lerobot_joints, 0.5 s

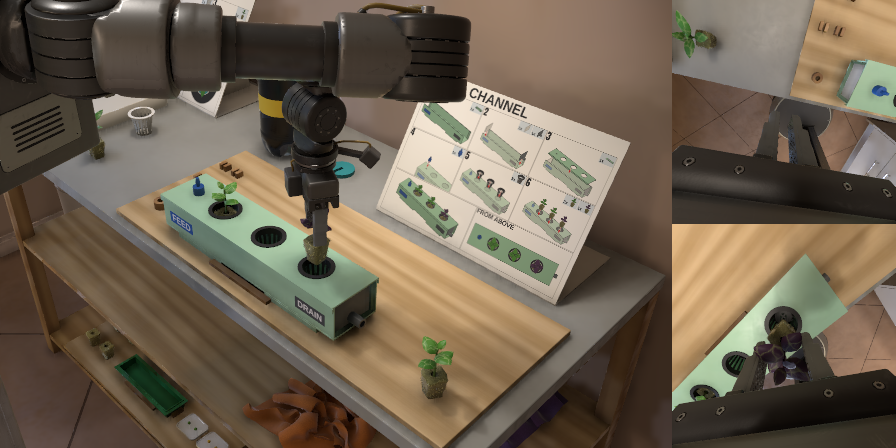R joints 86 56 -111 127 -71 -16 19, 374 -348 971, 0 0 -100, -64 -77 0, 41. L joints 107 23 -122 125 -61 -1 -2, 419 179 1054, 0 0 -100, -17 -99 0, 13. Torso joints 876. Base. Camera -425 -947 1682, 67 47 -57, 58 -82 0
{"right_j1.pos": 86.1, "right_j2.pos": 55.7, "right_j3.pos": -111.3, "right_j4.pos": 126.6, "right_j5.pos": -71.3, "right_j6.pos": -16.2, "right_j7.pos": 18.6, "right_grip.pos": 37, "left_j1.pos": 107.4, "left_j2.pos": 23.2, "left_j3.pos": -121.8, "left_j4.pos": 125.4, "left_j5.pos": -60.6, "left_j6.pos": -0.6, "left_j7.pos": -2.1, "left_grip.pos": 12, "t1.pos": 876.2, "forward.pos": 0.0, "left.pos": 0.0, "turn_left.pos": 0.0}

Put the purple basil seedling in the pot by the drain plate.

{"right_j1.pos": 84.6, "right_j2.pos": 55.3, "right_j3.pos": -112.2, "right_j4.pos": 124.6, "right_j5.pos": -69.2, "right_j6.pos": -16.9, "right_j7.pos": 16.4, "right_grip.pos": 36, "left_j1.pos": 107.1, "left_j2.pos": 23.1, "left_j3.pos": -122.0, "left_j4.pos": 125.1, "left_j5.pos": -60.5, "left_j6.pos": -0.9, "left_j7.pos": -2.4, "left_grip.pos": 12, "t1.pos": 878.7, "forward.pos": 0.2, "left.pos": 0.0, "turn_left.pos": 0.0}
